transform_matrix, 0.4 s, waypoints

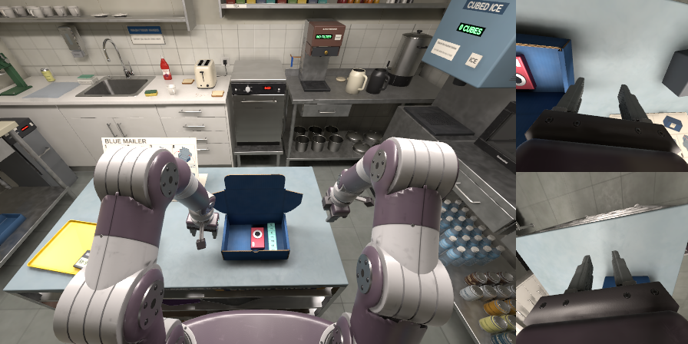R 470 -266 1020, 21 0 -98, -98 0 -21, 36. L 408 191 993, 13 15 -98, 5 99 16, 63. Base. Head 0 43. Camera 25 -1 1658, 73 0 -69, 0 -100 0
right matrix: 0.003 -0.979 0.205 0.470 -1.000 -0.004 -0.003 -0.266 0.003 -0.205 -0.979 1.020; gripper: 0.036
left matrix: -0.990 0.045 0.131 0.408 0.065 0.987 0.148 0.191 -0.122 0.155 -0.980 0.993; gripper: 0.063
base: 0.000 0.000 0.000
head: 0.000 0.758

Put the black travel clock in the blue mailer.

right matrix: 0.003 -0.979 0.204 0.470 -1.000 -0.004 -0.003 -0.265 0.004 -0.204 -0.979 1.020
left matrix: -0.999 -0.009 -0.039 0.381 -0.012 0.997 0.076 0.354 0.038 0.076 -0.996 0.992
